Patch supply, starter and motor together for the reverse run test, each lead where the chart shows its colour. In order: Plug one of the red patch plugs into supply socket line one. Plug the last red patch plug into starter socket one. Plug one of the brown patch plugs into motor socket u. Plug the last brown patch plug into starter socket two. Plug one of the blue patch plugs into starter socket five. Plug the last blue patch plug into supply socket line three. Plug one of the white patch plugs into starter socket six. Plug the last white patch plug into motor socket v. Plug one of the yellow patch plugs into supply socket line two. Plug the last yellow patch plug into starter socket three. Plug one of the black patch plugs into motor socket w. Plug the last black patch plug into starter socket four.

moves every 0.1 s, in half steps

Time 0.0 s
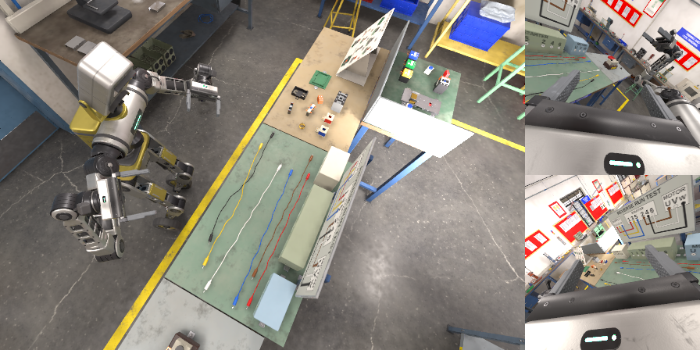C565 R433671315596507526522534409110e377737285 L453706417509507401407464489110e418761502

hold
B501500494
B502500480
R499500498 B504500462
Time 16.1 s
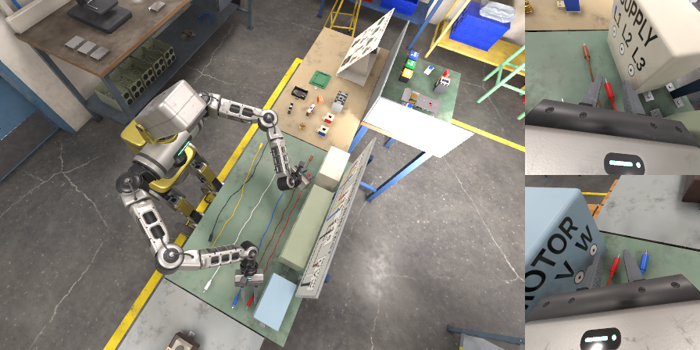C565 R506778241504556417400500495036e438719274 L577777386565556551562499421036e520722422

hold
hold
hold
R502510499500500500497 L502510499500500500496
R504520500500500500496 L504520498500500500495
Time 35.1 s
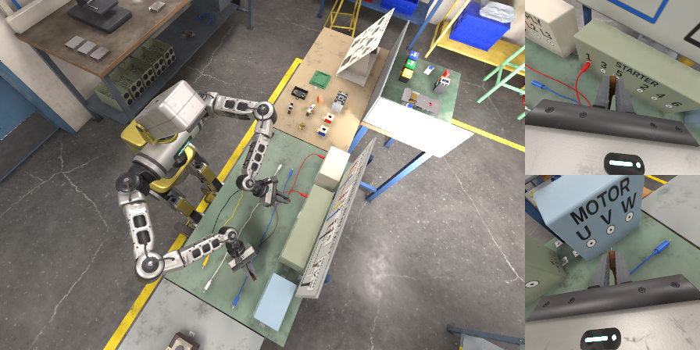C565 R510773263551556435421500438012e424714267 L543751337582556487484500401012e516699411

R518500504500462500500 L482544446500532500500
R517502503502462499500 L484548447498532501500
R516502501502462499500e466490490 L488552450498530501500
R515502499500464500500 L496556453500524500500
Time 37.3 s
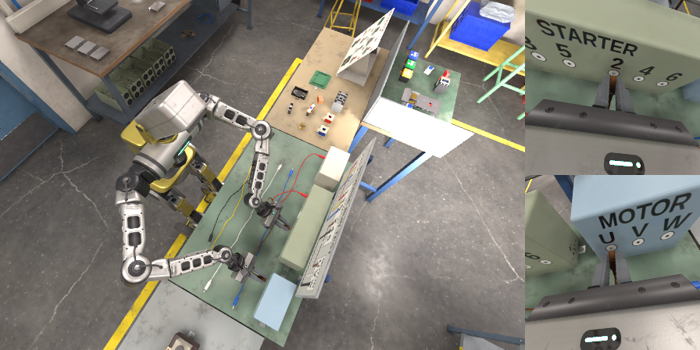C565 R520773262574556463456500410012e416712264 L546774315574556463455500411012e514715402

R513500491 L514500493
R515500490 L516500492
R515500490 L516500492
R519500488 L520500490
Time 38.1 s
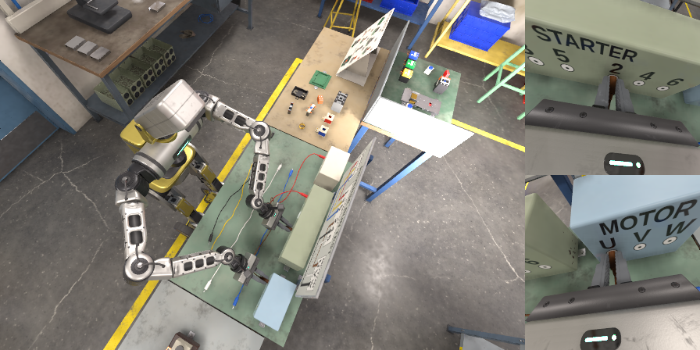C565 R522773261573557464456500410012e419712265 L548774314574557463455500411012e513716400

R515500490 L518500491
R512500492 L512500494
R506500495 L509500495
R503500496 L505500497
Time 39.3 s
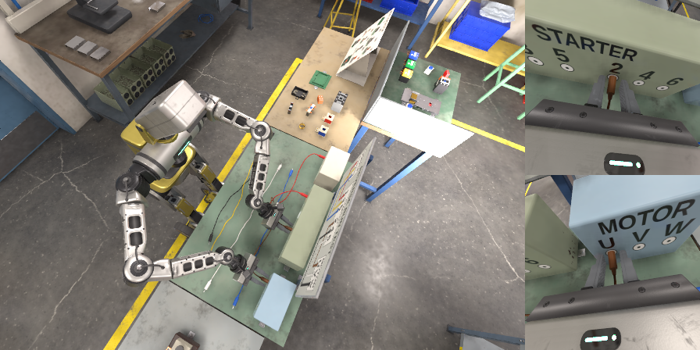C565 R522773261574556464456500410026e417712264 L548774314574555463455500411026e513715401

R497500504 L495498503
R489494505 L483486511
R483488506 L472474516500498500500
R479484506 L465468524500490500500
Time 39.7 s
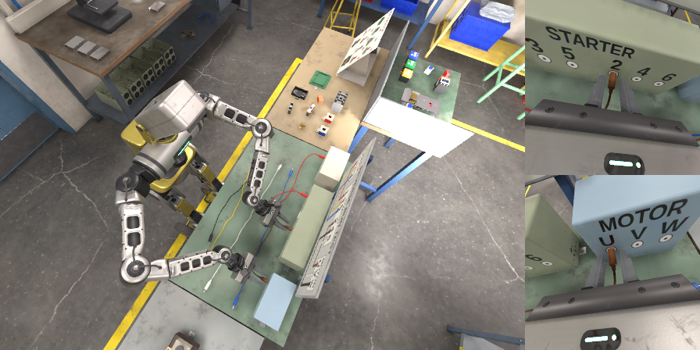C565 R519772262574556463456500410026e415712264 L544770317575555463456500410026e514712402

R478484505500502500500 L464468532500480500500
R476484501500508500500 L469468540500470500500
R475484499500516500500 L475472548501462502500
R473484496500526500500 L488478556500460500500
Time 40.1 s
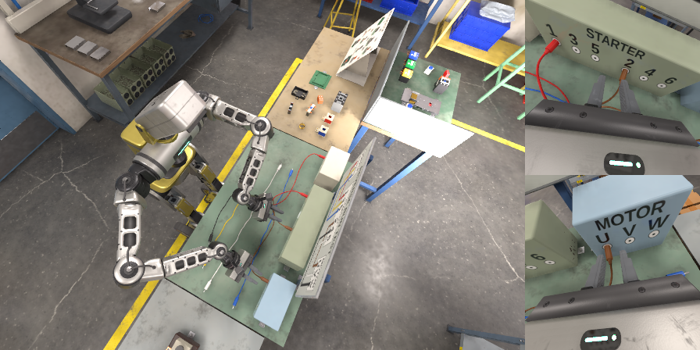C565 R514768262571556457448500414026e411711263 L538764326581556482478500402026e514709402

R471488492500534500500 L497486560500462500500
R473490491500536500500 L507492562500462500500
R472490489501536502503 L511496562501460502503
R473492487501538502500e526492507 L514498563501460502500
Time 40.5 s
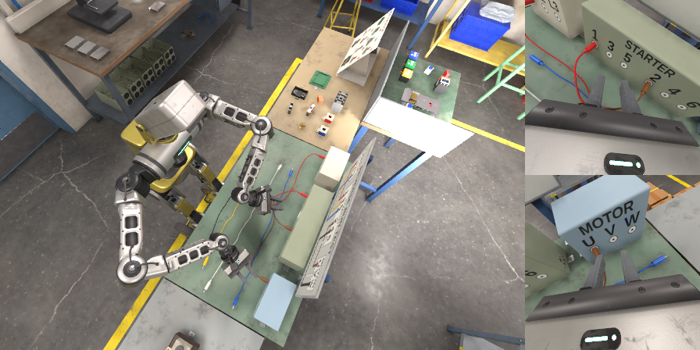C565 R507766260557557440428500431029e414710264 L539762339582556505507499400029e514709402

R474494484500538500503e526492507 L516498562500462500504
R474496484500536500500 L517500563500462500500e503496505
R473498482500536500500 L516500562500460500503e499478503
R474500480500538500500 L515498560500462500500e496468497
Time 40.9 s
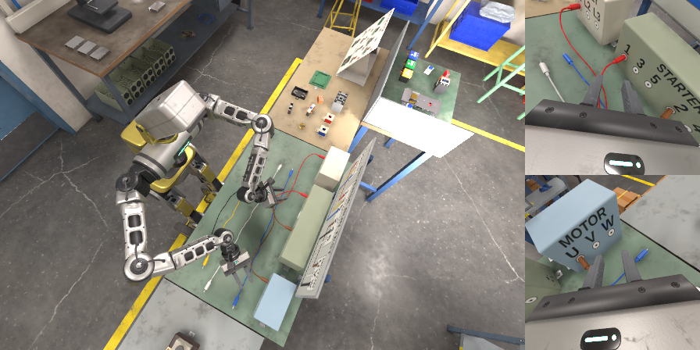C565 R502765256539556427412501453032e419710265 L543762353578556528535499406035e515708404

R476502479501538502504 L513498561500462500500e496466502
R477504478501536502500 L514498563501462502500e497470504
R477506478500536500500 L516498562501462502500e500478509
R479508477500536500500 L515498560500460500500e500482509
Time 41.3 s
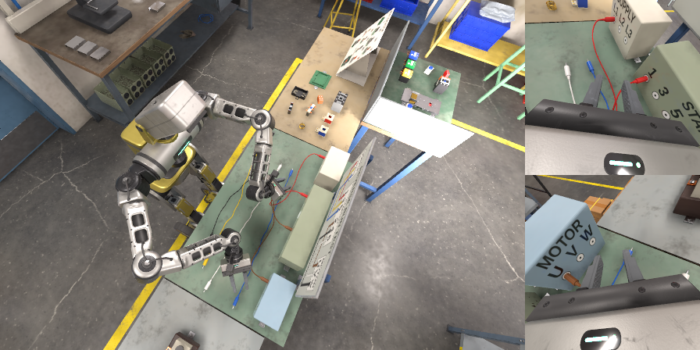C565 R497766251517557420402501479036e425710267 L546762366566557549560500420035e514701405

R480510479500536500500 L513500561500460500500e502490508
R482512478500538500500 L515500560500462500500e506498517
R483514480501538502500 L516504562500462500500e511510521
R486516480501536502500 L517514559501462502500e511518521
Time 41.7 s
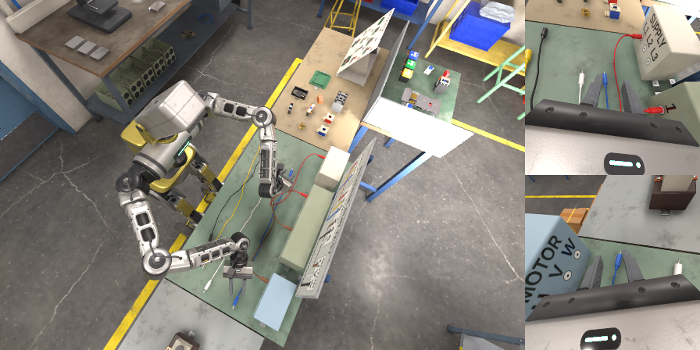C565 R493769247494557418400500507036e431713270 L549762379549557566580499440035e515701408

R487520480500534500500 L516522554501462502500e510526515
R487526480500530500500 L519536551500468500500e509530513
R490528480500526500500 L521550545500474500500
R494528483 L521554532500484500500
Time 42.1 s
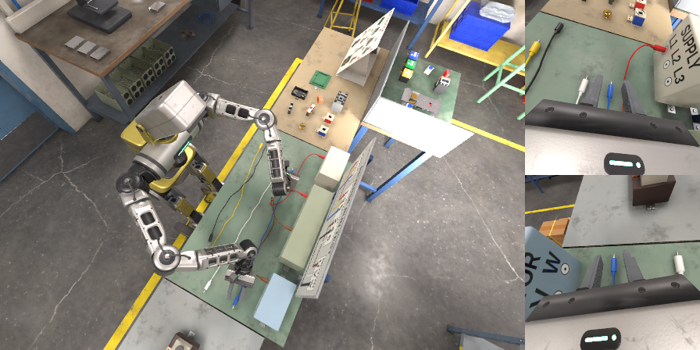C565 R491774243477557421404500528036e436717273 L553771390533557575592500460035e517707411

R495524487500504500500 L517550520
R498516492 L510534511
R501508497 L505518504
R502504499 L503508501
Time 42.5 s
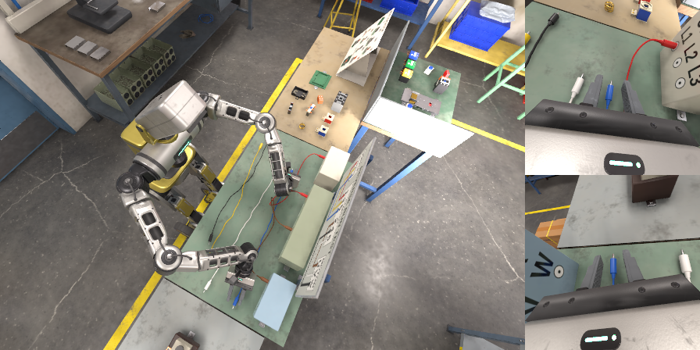C565 R490777241477557422404500528036e437720273 L555777392532557576592500461035e518713411

hold
hold
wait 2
R504510498500500500492 L501510497500500500491
R505520497500498500488 L500520496500500500485
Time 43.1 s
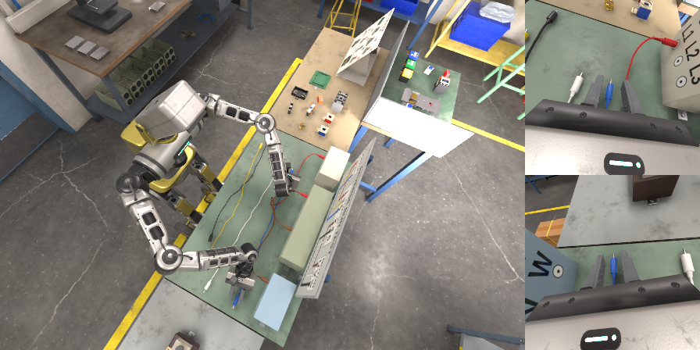C565 R491779241477557421404500528024e437720274 L556779391532557575592500461020e518713411

R505528497500496500500 L501530497
R504530498 L500532500
R502528499 L500526500
R502520499 L500520500
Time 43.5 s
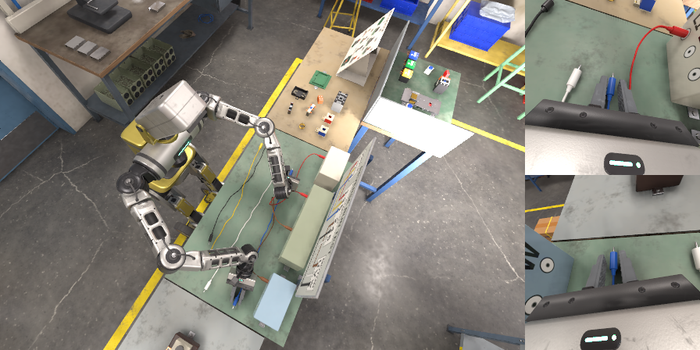C565 R491785240478557421404500527024e438723275 L556785391532557575592500461020e517718409

R500512500 L502512499
L500506500
R500502500
R500500500500500500476 L500500500500500500480
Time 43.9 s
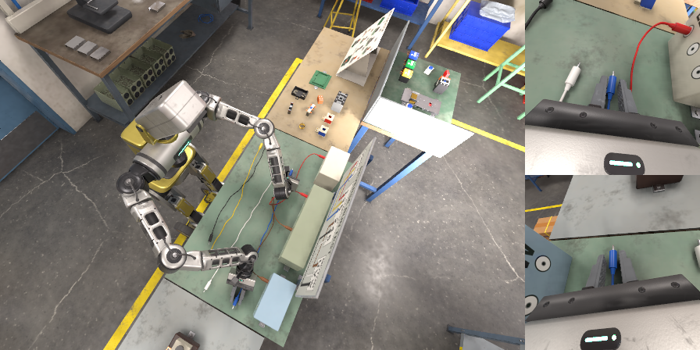C565 R491786240478557421404500527023e438724275 L556786391533557575592500461020e517719409

hold
hold
hold
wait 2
R501480506
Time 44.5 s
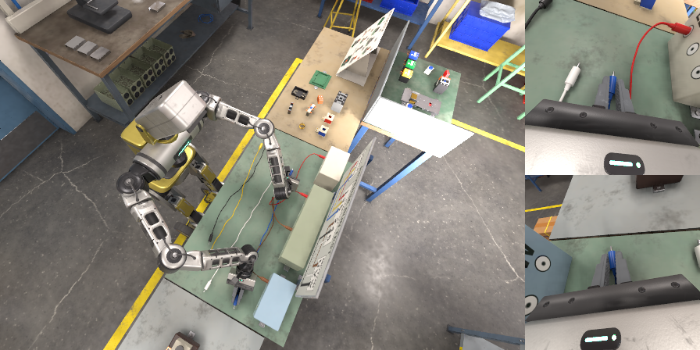C565 R491786241478557421404500527012e438724275 L556786391532557575592500461012e517719409

R502458513
R505436522
R511422530500496500500e500458496
R523412540500484500500e497448495 L500498500
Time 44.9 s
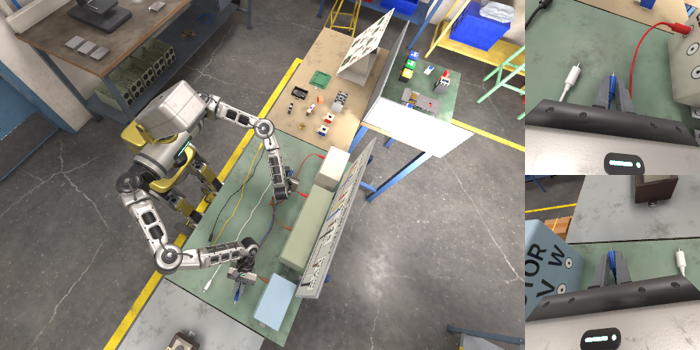C565 R493771246481557420403500524012e438718274 L556786391532557575592500461012e517719409

R532410549500470500500e493448495 L500494500
R537416560500462500500e491452496 L500486500
R539424568500462500500e502458504 L501482502500502500500
R538436570500466500500 L503480501500510500500
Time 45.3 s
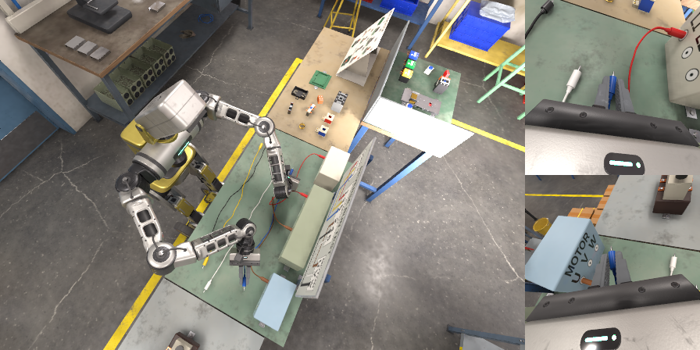C565 R501754259502557418400500497012e436707273 L556783391534557575591500459012e517717410

R537450569500470500500 L507480501500520500500
R535462565500472500500e508488507 L509478500500530500500e508462525
R534472561500474500500e517482516 L510480502500536500500e510460529
R532478562500476500500 L510482502500538500500e507462537
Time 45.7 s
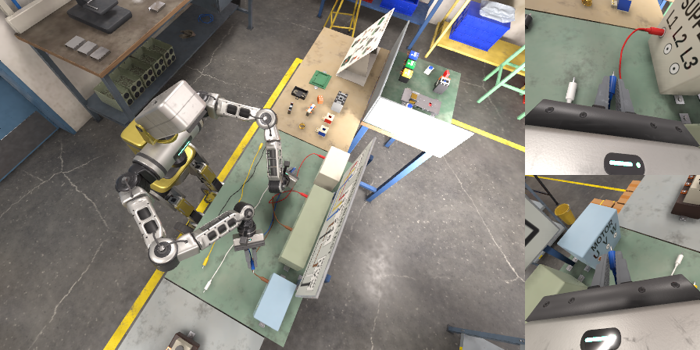C565 R509746273519557420403500477012e439703276 L558778391550557565579500439012e519710415

R534482566500474500500 L514484502500538500500e506464538
R535488565500474500500 L516484501500538500500
R535490565500476500500 L518486500500536500500
R536494567500476500500 L519488502500536500500e507490553
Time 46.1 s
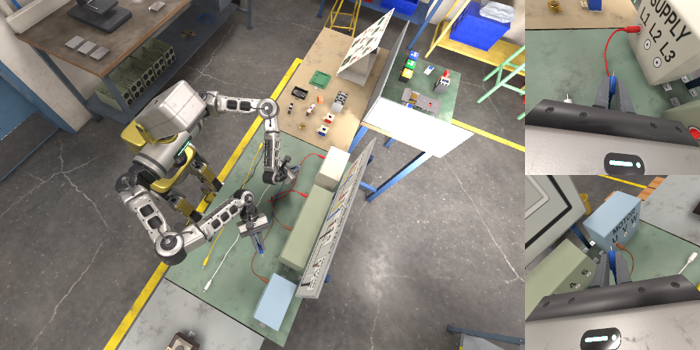C565 R516743288533557425409500459012e444700280 L561775391566557549559500420012e520703423

R536500567500474500500 L521490503500538500500e509506565
R535506565500474500500 L523492502500538500500e506508564
R535510565500474500500 L522494500500538500500e502508566
R535512565502474499500 L524494499500538500500e500510565
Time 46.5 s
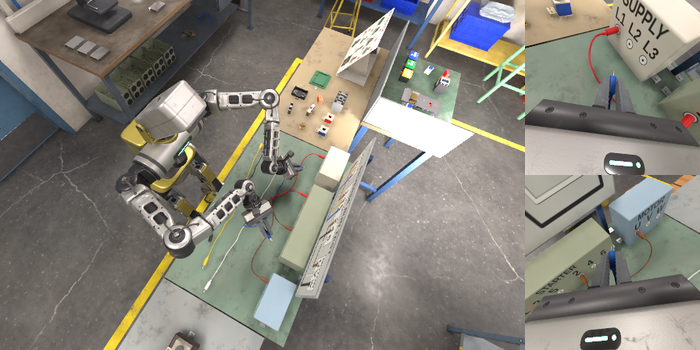C565 R524744302547557433418500442012e450700285 L566774392577557528534500406012e521704436

R535514565502474499500 L524496499500538500500e497514569
R536520562500474500500 L523498497500538500500e494512564
R536526562500476500500 L523498497500538500500e491502561
R535530561500476500500 L521500498500538500500e488504560
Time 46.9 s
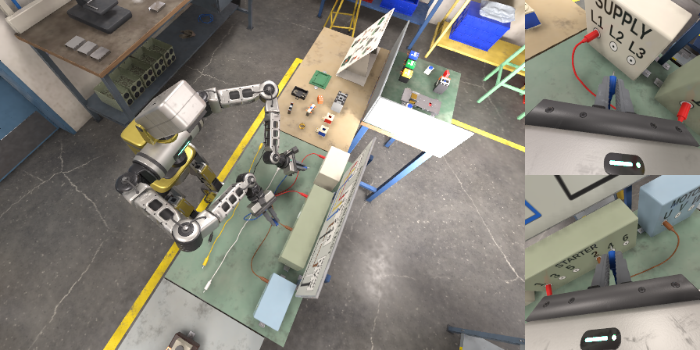C565 R532749316559558443430500428012e455702291 L571773391582557505506500400012e520706450

R536532558500474500500 L521500496500538500500e485514564
R537534555500474500500 L520502494500538500500
R536538553500474500500 L520502494500538500500
R534544550502474499500 L518500495500538500500
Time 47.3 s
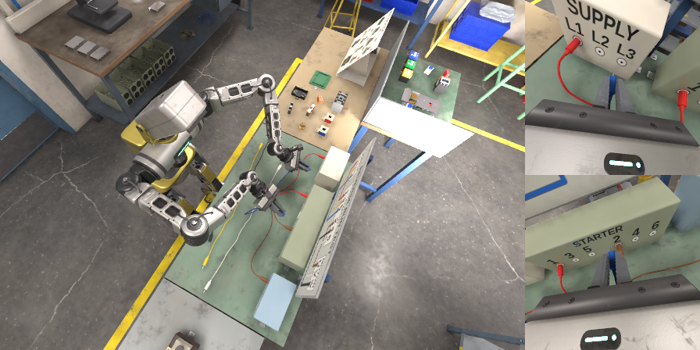C565 R539757327568558455445500416012e459707296 L575773390580557482478500402012e517708461

R536548544502476499500 L516502496500538500500e482514548
R538554539500482500500 L515502495498534501500
R540558531500490500500 L515502495497530499500
R540556518 L512502494500518500500
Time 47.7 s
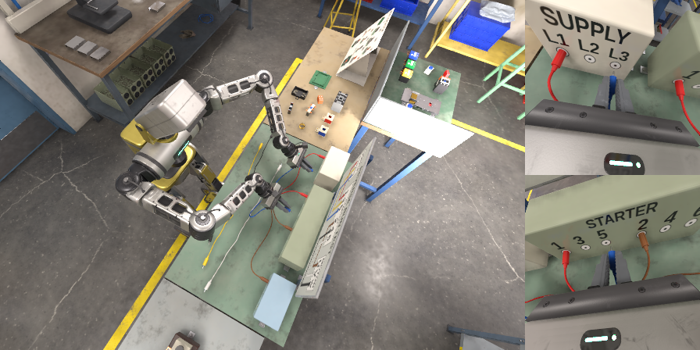C565 R548769335573558463455500411012e463714302 L578774389574557463456500410012e514710469

R536542504 L509502495
R524526499
R513512498 L502500499
R505504497
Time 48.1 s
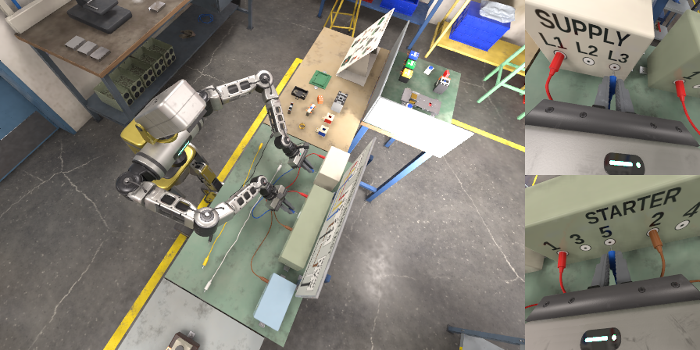C565 R552774335573558463455500411012e465718306 L579774388573557463455500411012e514710468

hold
hold
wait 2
R504500498 L502500499
R507500496 L505500497499502498500
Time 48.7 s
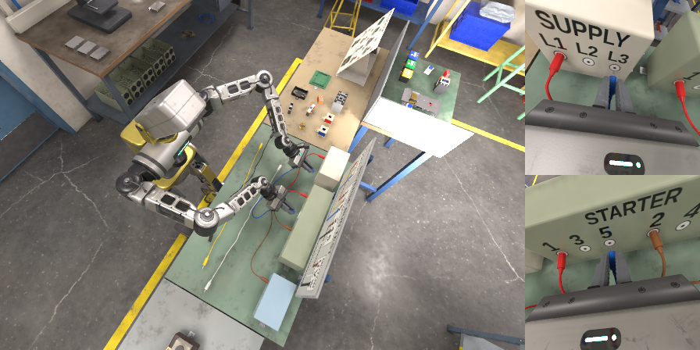C565 R553774335573558463455500411012e465719306 L580774388573557463455500411012e514710468

R509500495 L509500495
R510500497499498498500 L511500495
R512500496 L510500493
R511500495500500500500 L511500495
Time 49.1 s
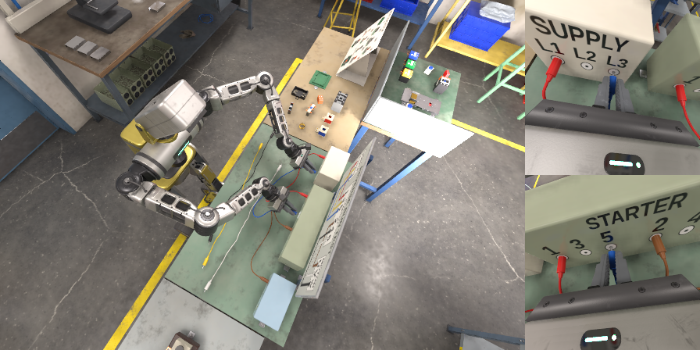C565 R555774334574557464456500410012e465719307 L582774387573557462454500411012e515710467

R511500495 L511500495
R510500493 L511500495
R512500492 L512500494
R513500491 L512500494
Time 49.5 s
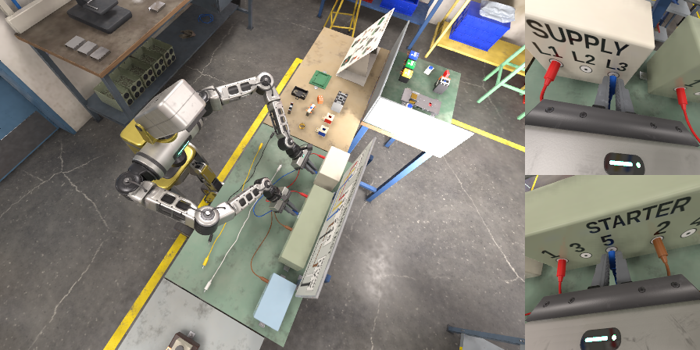C565 R557774333573558464455500411012e465719307 L583774386573557463454500411012e515710465

R515500490 L514500493
R517500489 L518500491
R519500488 L520500490
R520500487 L520500490
